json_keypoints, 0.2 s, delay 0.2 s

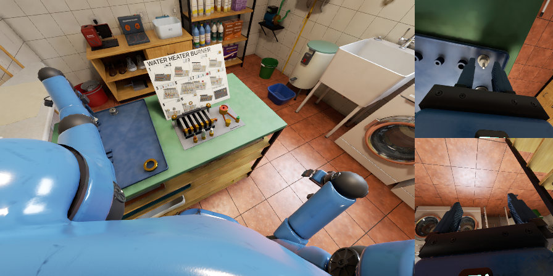R 389 -409 849, 37 -23 -90, 53 85 1, 94. L 470 755 913, 0 0 -100, 77 64 0, 36. Base. Camera 100 16 1460, 55 13 -82, 23 -97 0
{"right": {"points": [345.4, -382.2, 957.5, 358.9, -457.4, 848.9, 419.8, -361.1, 849.5]}, "left": {"points": [469.5, 754.7, 1032.6, 491.5, 772.7, 912.7, 448.4, 736.7, 912.5]}, "base": [0.0, 0.0, 0.000]}

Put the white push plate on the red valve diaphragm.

{"right": {"points": [345.6, -382.1, 957.3, 359.0, -457.4, 848.7, 419.9, -361.0, 849.3]}, "left": {"points": [469.2, 754.3, 1011.3, 491.1, 772.3, 891.4, 448.0, 736.2, 891.2]}, "base": [0.1, -0.1, 0.000]}
